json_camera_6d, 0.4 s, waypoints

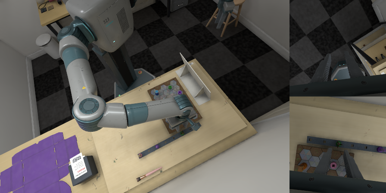R 205 173 739, 22 53 82, -89 44 -5, 36. L 513 -509 925, 14 39 91, 1 92 -39, 42. Base. Camera 1700, -14 -38 -91
{"right": {"position": [0.205, 0.173, 0.739], "rotation": [0.389, 0.718, -0.576, -0.894, 0.445, -0.050], "gripper": 0.036}, "left": {"position": [0.513, -0.509, 0.925], "rotation": [0.990, -0.061, -0.125, 0.007, 0.919, -0.393], "gripper": 0.042}, "base": [0.000, 0.000, 0.000]}

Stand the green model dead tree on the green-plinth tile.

{"right": {"position": [0.221, 0.213, 0.764], "rotation": [0.395, 0.710, -0.584, -0.890, 0.452, -0.052], "gripper": 0.036}, "left": {"position": [0.513, -0.509, 0.925], "rotation": [0.990, -0.061, -0.125, 0.007, 0.919, -0.393], "gripper": 0.042}, "base": [0.000, 0.000, 0.000]}
